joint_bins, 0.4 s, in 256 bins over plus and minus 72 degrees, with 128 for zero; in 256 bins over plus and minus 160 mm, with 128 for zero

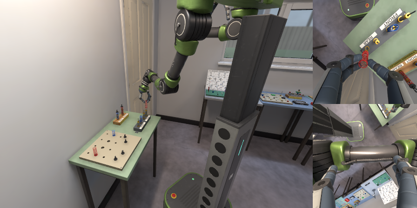R joints 3 81 130 2 110 -1, 250 -233 1642, 0 0 -100, 100 0 0, 126, tips 0 -75 146, 12 74 147, -12 74 147. L joints -17 24 70 -34 -96 -90, 599 110 1006, -5 -9 -99, 24 97 -10, 11, tips 0 14 145, 12 -15 146, -12 -15 146. Torso joints 833. Base. Camera -365 775 1537, 70 -57 -43, -63 -78 2

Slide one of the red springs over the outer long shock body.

128 128 128 128 128 128 255 128 128 128 128 128 128 128 128 128 128 129 121 128 132 131 0 128 128 128 128 128 128 128 128 128 128 128 128 128
